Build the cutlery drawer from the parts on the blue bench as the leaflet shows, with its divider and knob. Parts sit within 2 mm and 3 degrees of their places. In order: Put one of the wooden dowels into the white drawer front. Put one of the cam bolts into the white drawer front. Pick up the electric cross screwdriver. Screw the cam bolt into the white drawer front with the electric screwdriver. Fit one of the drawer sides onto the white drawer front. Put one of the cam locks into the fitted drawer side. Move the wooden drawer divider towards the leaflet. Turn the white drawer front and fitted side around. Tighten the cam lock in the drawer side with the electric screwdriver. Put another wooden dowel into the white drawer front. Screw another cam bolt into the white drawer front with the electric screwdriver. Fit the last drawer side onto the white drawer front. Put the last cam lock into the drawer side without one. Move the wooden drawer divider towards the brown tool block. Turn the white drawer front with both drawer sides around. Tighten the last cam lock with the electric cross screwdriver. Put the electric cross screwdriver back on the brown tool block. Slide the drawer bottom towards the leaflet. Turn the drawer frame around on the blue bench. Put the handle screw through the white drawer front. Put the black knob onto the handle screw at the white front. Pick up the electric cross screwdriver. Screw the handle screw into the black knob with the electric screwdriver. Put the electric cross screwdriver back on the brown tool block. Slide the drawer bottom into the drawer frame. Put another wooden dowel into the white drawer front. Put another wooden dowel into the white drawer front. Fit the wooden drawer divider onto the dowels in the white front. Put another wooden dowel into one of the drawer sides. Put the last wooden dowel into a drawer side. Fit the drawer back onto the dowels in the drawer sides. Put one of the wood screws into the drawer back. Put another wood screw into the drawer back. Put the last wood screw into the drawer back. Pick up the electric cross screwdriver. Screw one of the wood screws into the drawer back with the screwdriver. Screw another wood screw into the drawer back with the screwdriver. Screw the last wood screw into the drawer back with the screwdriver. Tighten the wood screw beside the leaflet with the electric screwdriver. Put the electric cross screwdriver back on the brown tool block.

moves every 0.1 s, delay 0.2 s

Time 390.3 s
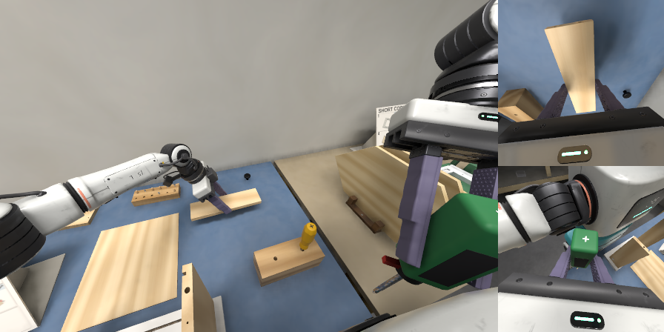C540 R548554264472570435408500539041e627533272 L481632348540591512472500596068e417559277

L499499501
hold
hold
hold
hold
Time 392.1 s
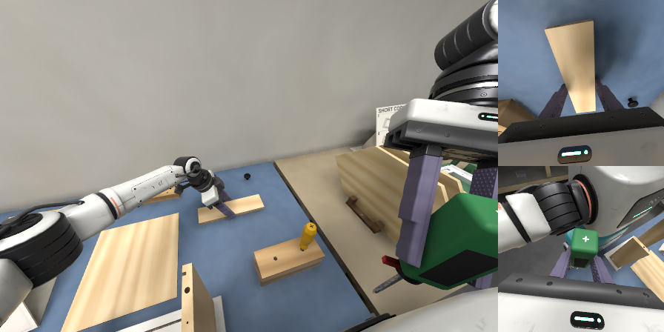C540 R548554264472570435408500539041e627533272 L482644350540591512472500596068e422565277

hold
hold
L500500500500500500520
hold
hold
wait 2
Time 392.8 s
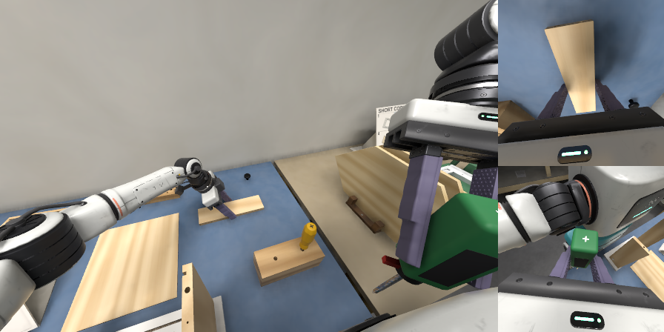C540 R548554264472570435408500539041e627533272 L482644350540591512473500596083e422565277

hold
L499498500
L498492500
L498486499
L497481499
L496479499
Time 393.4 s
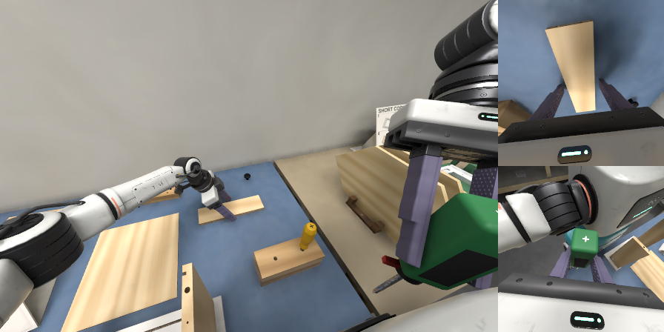C540 R548554264472570435408500539041e627533272 L482642350540591512472500596088e420564277

L496480499
L497485499
L499491499
hold
hold
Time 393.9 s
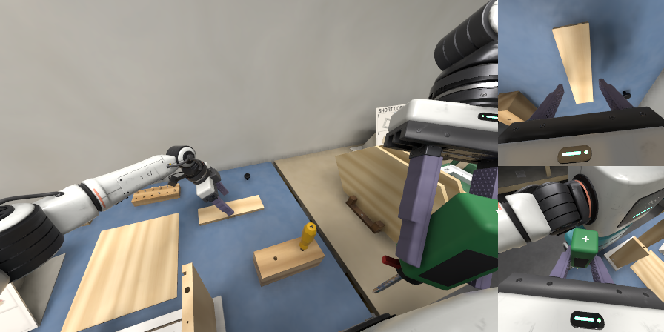C540 R548554264472570435408500539041e627533272 L480632350540591512472499596088e416559277

hold
hold
hold
L500501500
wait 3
B495500500
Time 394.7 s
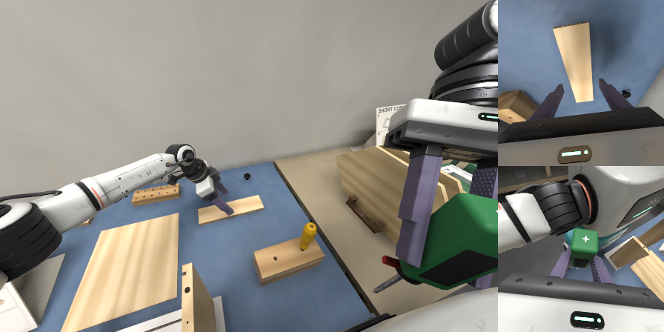C540 R548554264472570435408500539041e627533272 L480632349540591512472500596088e417559277

B483500500
B468500500
B460500500
B462500499
B475500499
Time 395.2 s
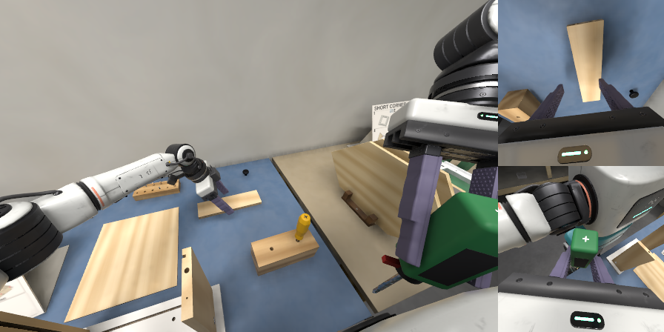C540 R548554264472570434408500539041e627533272 L480632349540591512473500596088e417559277

hold
hold
hold
hold
hold
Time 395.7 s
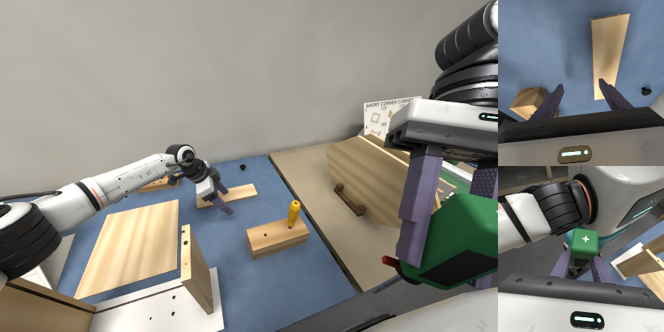C540 R548554264472570434408500539041e628533272 L480632349540591512472500596088e417559276

hold
hold
L499488493498495501460
L498475486495489502460
L497467483493486502460
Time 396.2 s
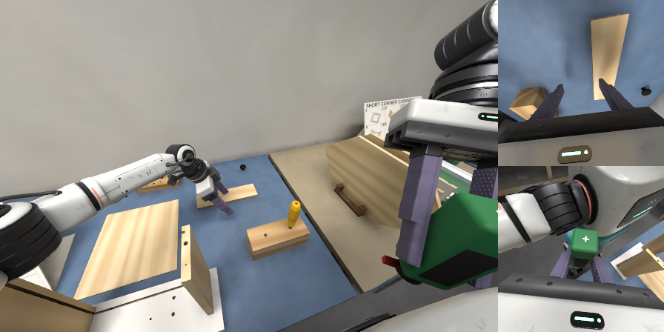C540 R548554264472570435408500539041e627533272 L480630348539591512470501595088e415558276

L497465481492484502460
L498463479492483503500
L498463479492483503500
L497463479492483503500
L497463479492484503500
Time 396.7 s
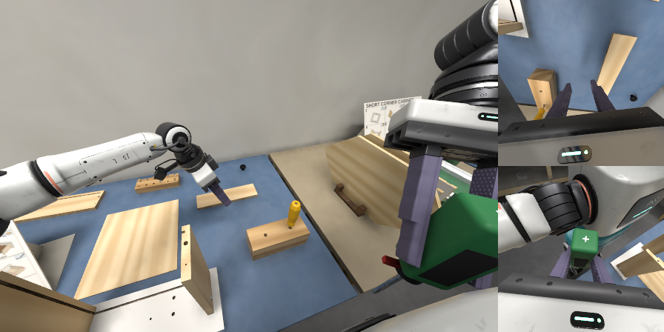C540 R548554264472570435408500539041e627533272 L478611338531594511442510581045e407544275

L497463479493483503500
L498462479493483503500
L498462479494483503500
L497463479494483503500
L497463479494483503500
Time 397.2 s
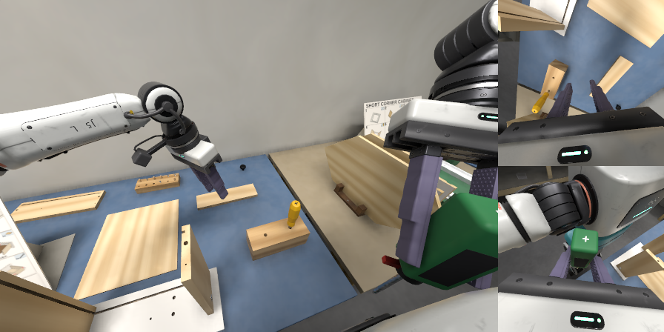C540 R548554264472570435408500539041e627533272 L477590326523597508419514556045e405530272

L498463479494482504500
L498468477495482504500
L497474474495483504500
L496484470495483504500e496480489
L496493465496483504500
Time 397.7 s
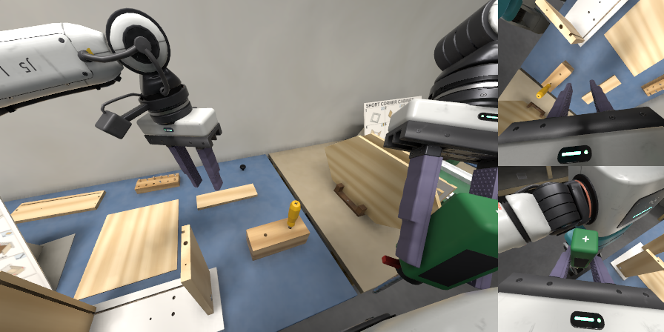C540 R548554264472570435408500539041e627533272 L475572314514599505404512524045e405517268

L496501460496483504500
L496505458496482504500
L495506458497482504500
L496506458497483504500
L497506463497485504500
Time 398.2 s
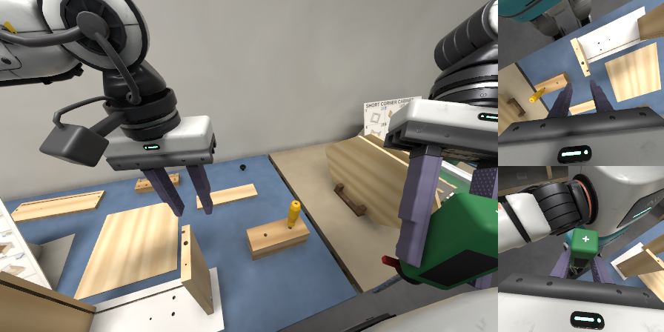C540 R548554264472570435408500539041e627533272 L472572292505600502401505491045e400509261

L497505471498488503500
L498502484498493502500
hold
hold
L500500500500500500500
